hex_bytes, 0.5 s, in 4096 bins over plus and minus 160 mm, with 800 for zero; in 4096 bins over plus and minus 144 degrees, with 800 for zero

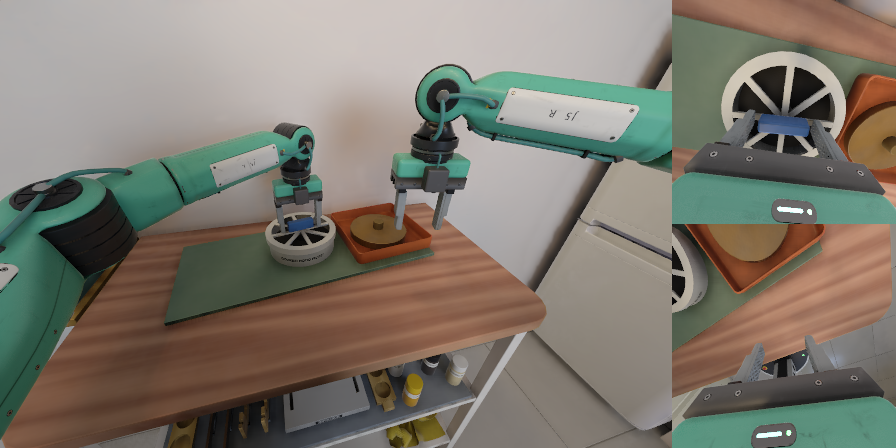R 150 236 391, 0 100 -1, 100 0 0, 60. L -92 337 549, 0 100 0, 93 0 36, 83. Base. Camera 418, 0 52 85, 100 0 0

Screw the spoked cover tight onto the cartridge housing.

7FB8017FE80080080073A7FC7FF5078017FF7FD009800800800
